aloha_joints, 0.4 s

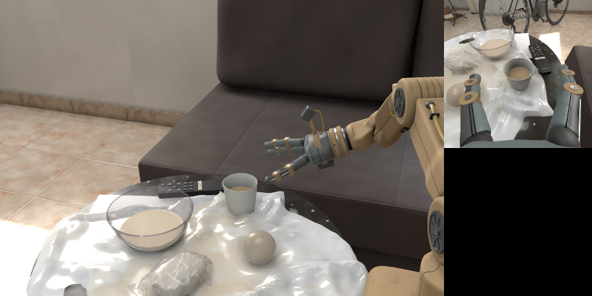R joints 69 63 72 54 86 -67, 405 -302 623, 90 26 -34, 28 -96 0, 106, tips 0 -64 122, 10 63 123, -10 62 123. Torso joints 111. Camera 139 606 1164, 33 -82 -47, -93 -36 -4
[1.199, 1.096, 1.260, 0.942, 1.500, -1.174, 1.00, 0.000, -0.064, 0.122, 0.010, 0.063, 0.123, -0.010, 0.062, 0.123, 0.111]

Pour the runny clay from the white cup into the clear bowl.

[1.198, 1.068, 1.272, 0.938, 1.502, -1.160, 1.00, 0.000, -0.063, 0.122, 0.010, 0.062, 0.123, -0.010, 0.062, 0.123, 0.082]
